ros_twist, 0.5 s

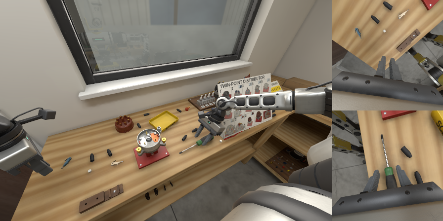R 356 -355 45, -1 42 -91, 100 1 0, 46. L 400 200 188, 0 0 -100, -87 -49 0, 12. Base. Head -27 38. Camera 117 -39 506, 71 -35 -61, -45 -89 0

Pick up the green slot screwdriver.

right_twist: {linear: {x: 0.000, y: 0.000, z: -0.051}, angular: {x: 0.01, y: 0.01, z: 0.00}}
right_gripper: {position: 0.046}
left_twist: {linear: {x: 0.000, y: 0.000, z: 0.000}, angular: {x: 0.00, y: 0.00, z: 0.00}}
left_gripper: {position: 0.012}
cmd_vel: {linear: {x: 0.000, y: 0.000}, angular: {z: 0.000}}
head: {pan: 0.00, tilt: 0.00}
